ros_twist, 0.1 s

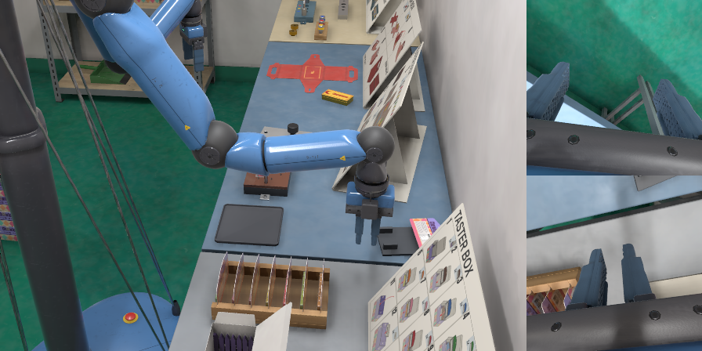R 508 -493 90, 0 0 -100, 84 -54 0, 21. L 445 456 135, 0 0 -100, 0 100 0, 94. Base. Camera -134 -1444 965, 33 78 -54, 92 -40 -1

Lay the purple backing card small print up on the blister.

right_twist: {linear: {x: 0.000, y: 0.000, z: 0.000}, angular: {x: 0.00, y: 0.00, z: 0.00}}
right_gripper: {position: 0.021}
left_twist: {linear: {x: -0.002, y: -0.003, z: 0.002}, angular: {x: 0.00, y: 0.00, z: 0.00}}
left_gripper: {position: 0.094}
cmd_vel: {linear: {x: 0.088, y: 0.107}, angular: {z: -0.02}}
